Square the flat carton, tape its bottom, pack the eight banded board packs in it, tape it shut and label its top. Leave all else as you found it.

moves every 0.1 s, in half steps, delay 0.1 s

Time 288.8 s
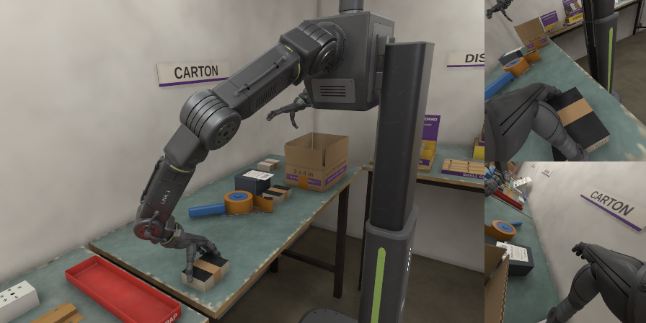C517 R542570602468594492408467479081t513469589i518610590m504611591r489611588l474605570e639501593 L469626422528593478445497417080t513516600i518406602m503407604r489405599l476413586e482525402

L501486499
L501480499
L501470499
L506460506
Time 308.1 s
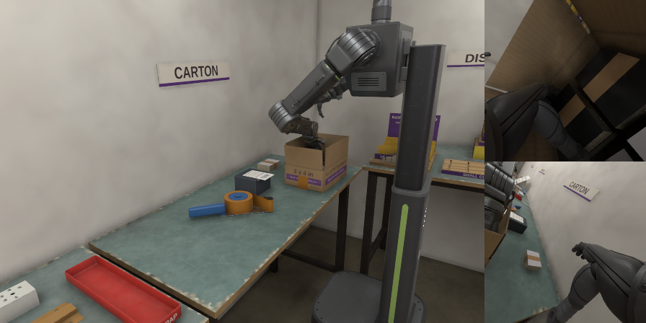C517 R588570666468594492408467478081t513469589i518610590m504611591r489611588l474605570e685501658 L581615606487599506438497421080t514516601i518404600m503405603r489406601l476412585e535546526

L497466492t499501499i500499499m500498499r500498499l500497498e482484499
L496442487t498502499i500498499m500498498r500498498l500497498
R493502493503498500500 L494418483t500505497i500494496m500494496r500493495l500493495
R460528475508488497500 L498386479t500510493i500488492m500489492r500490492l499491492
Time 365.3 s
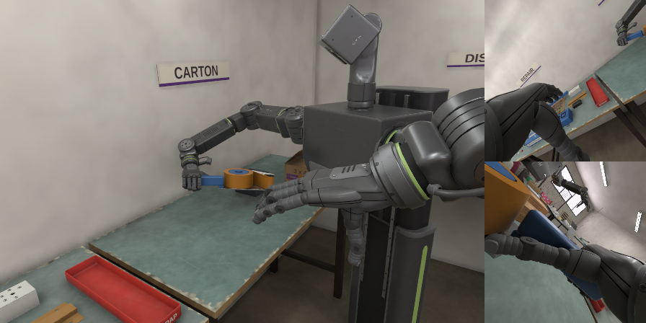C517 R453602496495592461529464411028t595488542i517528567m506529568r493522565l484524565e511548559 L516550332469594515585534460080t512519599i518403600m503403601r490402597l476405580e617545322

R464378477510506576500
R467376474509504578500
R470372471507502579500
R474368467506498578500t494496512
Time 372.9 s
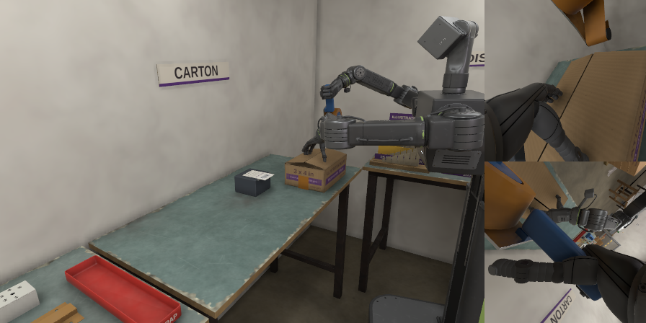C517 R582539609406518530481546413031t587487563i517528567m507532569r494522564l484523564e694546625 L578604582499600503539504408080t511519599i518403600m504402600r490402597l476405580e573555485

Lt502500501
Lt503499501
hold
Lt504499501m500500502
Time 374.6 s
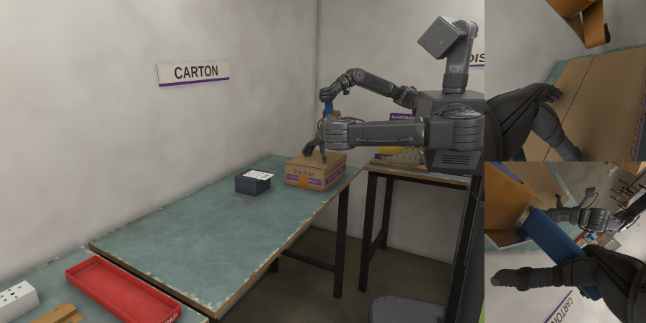C517 R581540608406518530481547414032t573485580i516528567m505530567r493522564l484523564e693546625 L578605582499600502539503408080t511519599i518403600m504402601r490402597l476405580e573555485

Rt479523517
Rt478535513 Lt508499501
Rt480532509 Lm499502501
Rt483518506m500500491r499500493
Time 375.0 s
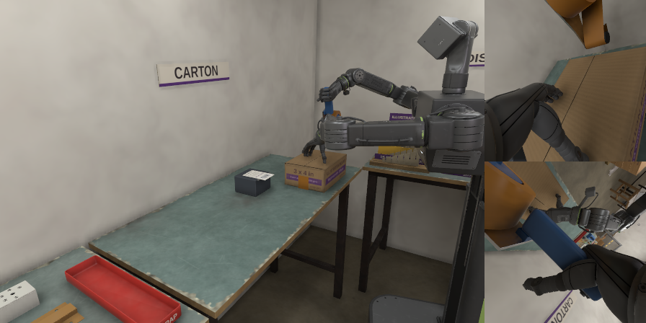C517 R581540608406518530481547414005t549512601i516528567m505530567r493522564l484524564e693546625 L578605582498600502539503408080t512519599i518403600m504402601r490402597l476405580e573555485

Rt484508505i500500493r499500493l502500493
Rm500500491
Rt491509502
Rt496513500r499500493l502500493 Lt508498501
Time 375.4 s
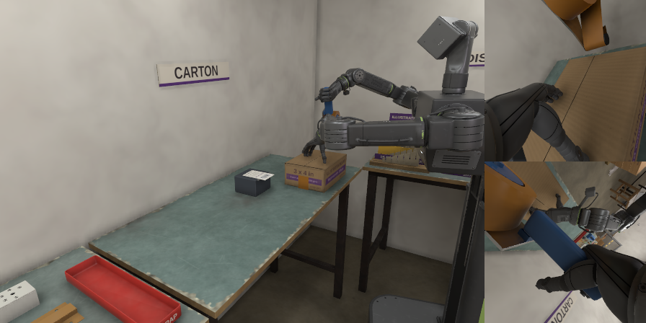C517 R581540608406518531481547414006t538511605i516529567m505531568r493523565l484524564e693546625 L578605582499600502539503408080t512519599i518403600m504402601r490402597l476405580e573555485

hold
Lm499503501
R504500504499500499500 Lt509498500m499503500
R526508533492506506500
R549524564482510513500 Lm499503501
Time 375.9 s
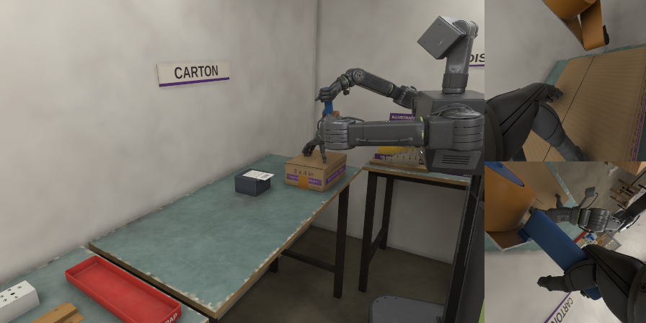C517 R581540609406518530481546413001t540517604i516529567m505531568r493523565l484525564e695546625 L578605582499600502538502408080t512519599i518403600m504402600r490402597l476405580e573555485

R564552581472510520500 L501512496t509498501
R562572579469508523500
R538564550475506520500 Lm498504502
R510542515482504513500
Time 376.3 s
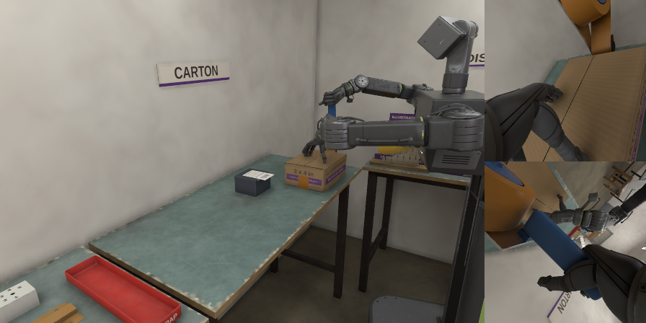C517 R590549621406512532473529408001t540517604i516529567m505531568r493523565l484525564e711544619 L578605582499600502538502408080t512519598i518403600m503401600r490402597l476405580e573555485

R485520480 Lm499504502
R474504464
R478486465
R487470476 Lm499505503
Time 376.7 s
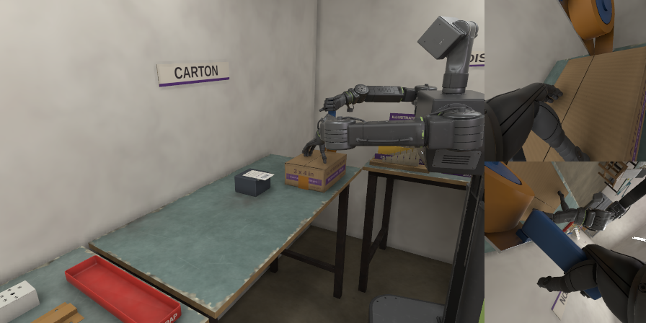C517 R589553620406510532470524407003t539515604i516529567m505532568r493523565l484525564e709544620 L578605582499600502538502408080t513519598i518403600m503402600r490402597l476405580e573555485

R494456486 Lt509497502
R497448492
R497446492
R494446489499502501500
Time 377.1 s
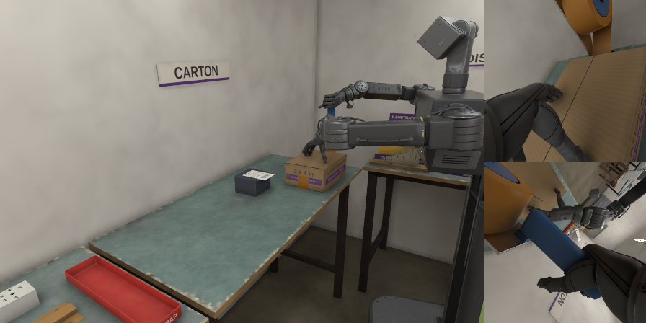C517 R588547618406510532471525408003t539515604i516529567m505532568r493524565l484525564e708544620 L578605582498600502538503408080t513520599i518403600m503402601r490402597l476405580e573555485

R487452479504500496500
R477462466508500491500 Lt508496502
R462484450514500488500 Lt508496501m499505501
R452504437518502487500
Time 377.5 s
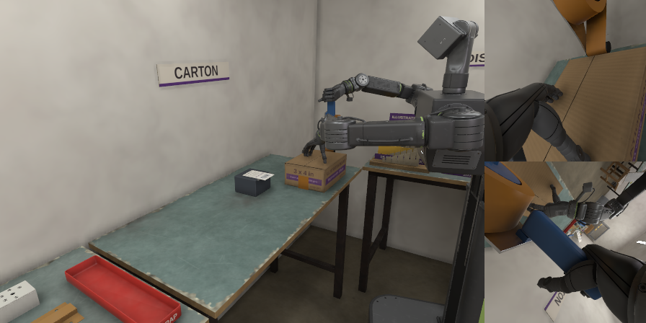C517 R586540615406512532472530409002t539516604i516529567m505532568r493524565l483525564e702544622 L578605582498600502538503408080t513519599i518403600m503402601r490402597l476405580e573555485

R445516425520502485500 Lt507496501
R440518418520502485500e403520523
R439514416514502488500e400514517 Lt507495502e501506501
R442508422510502493500
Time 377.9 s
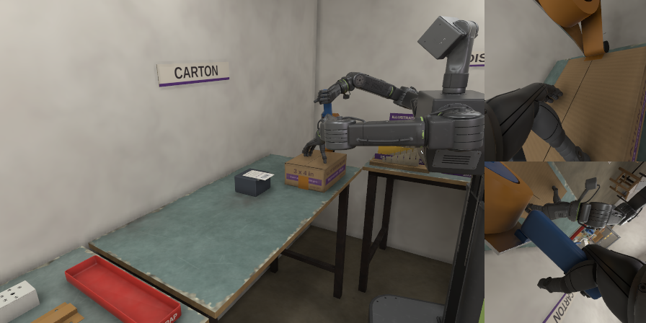C517 R577543603408516535476545414003t538515605i516529567m505532568r492524565l483525565e686547626 L578605582499600502538502408080t513519598i518403600m503402600r490402597l476405580e573555485

R458506443
Lm499506502
R493502487
Lt506495502
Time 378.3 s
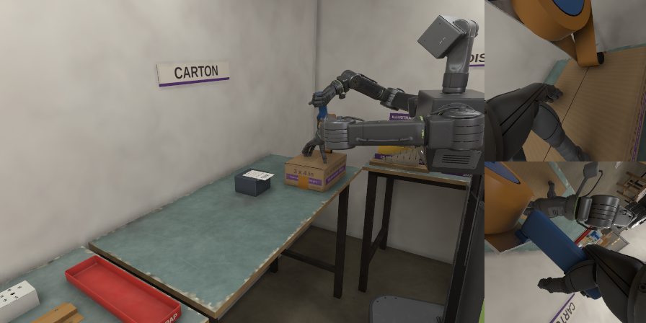C517 R571543595408518536477549416003t538515605i516529567m505532568r492524565l483525565e677548627 L578605582499600502538502408080t514519598i518403600m504402600r490402597l476405580e573555485

hold
hold
R501502501494500503500 L504500499t504498502i500497498m499503501r500498499l500498498
R501500501493500504500 L513486496501500501500t504498501
R501500499 L536472480511496508500t504499501m499503500r500498499
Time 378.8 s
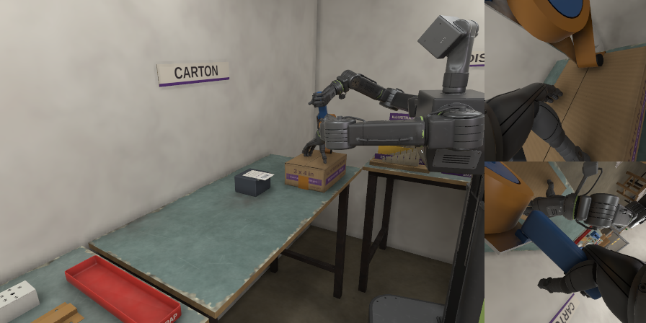C517 R571543595408518536476548416003t538515605i516529567m505532568r492524565l483525565e677548627 L578605582499600502539502408080t513519599i518402599m503402601r490401597l476404580e573554485

R498500493 L561464459523492517500t504500500m500499499e481486462
R496500487494500506500 L580474441537490522500t499502499m501496499
R491498483493500507500 L586496431547490523500t496503498m501496499
R484498476 L581522433550490523500m501497499
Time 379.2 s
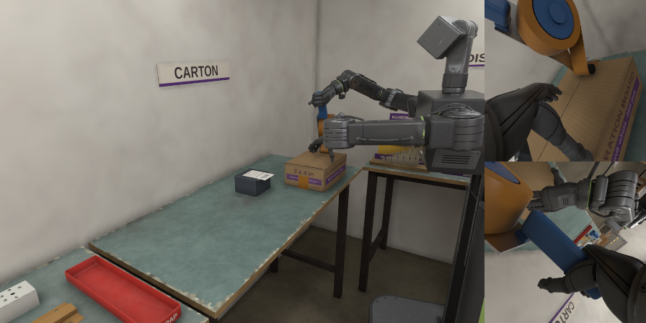C517 R570543594408518536476547415003t538515605i516529567m505532568r492524565l483525565e676548627 L587601576489598515541518411080t516519599i518400598m503402600r489400596l476403578e570555478

R477500469492500506500 L570538442551490522500
R467500454 L550552459541492518500e512588476
R454502439 L531560474530496512500e517576483
R441504420499500501500 L515562487516498507500e515556490
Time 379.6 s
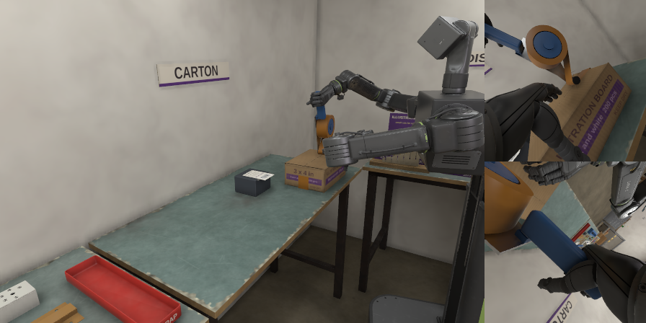C517 R566542589408517535476545414003t538515605i516529567m505532568r492524565l483525565e669549626 L597607568476589539542546421080t513521598i518400598m503400599r489400596l476403578e571569473

R430510405504500499500 L506558494e513540496
R417516387511500494500 L501540499
R407522372515500490500
R398530363520500485500 Li500503502m500504502
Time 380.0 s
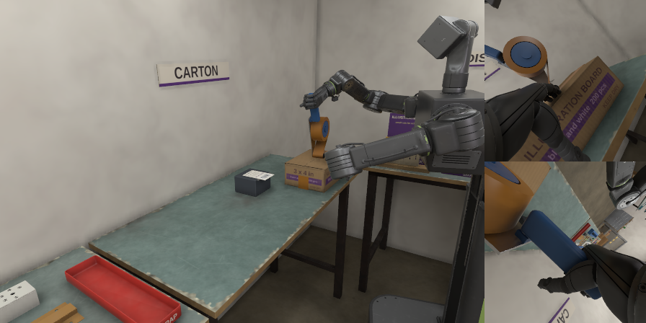C517 R554544573408519536477549416003t538515605i516529567m505532568r492524565l483525565e646549620 L599614568473586544541551424080t513521598i517397596m503396597r489398596l476403578e573575472

R396538360525500483500 Li501505503
R396546358531500480500e352476383 Li501506503m501507503r500503501
R397554356532500478500e366454365 Li501507503m501508503
R404558363534500477500e386446356 Li501508504r500503501
